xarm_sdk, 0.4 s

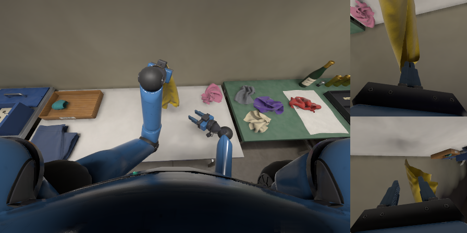R 482 -118 212, 69 65 -31, -69 72 -1, 50. L 568 53 493, 86 -9 -51, 24 94 24, 2. Base. Head 0 60. Camera 97 0 861, 50 0 -87, 0 -100 0
right.set_servo_cartesian([482.0, -118.0, 212.2, -178.8, 72.2, -135.3])
right.set_gripper_position(454)
left.set_servo_cartesian([567.5, 53.1, 492.9, 155.1, 56.0, 144.7])
left.set_gripper_position(16)
base.move(0.0, 0.0, 0.0)
head.move(0.0, 60.0)

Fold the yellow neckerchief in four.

right.set_servo_cartesian([482.6, -117.5, 205.4, -180.2, 72.0, -134.3])
left.set_servo_cartesian([566.3, 51.8, 483.1, 173.1, 56.6, 165.4])
left.set_gripper_position(3)
base.move(0.0, 0.1, 0.0)
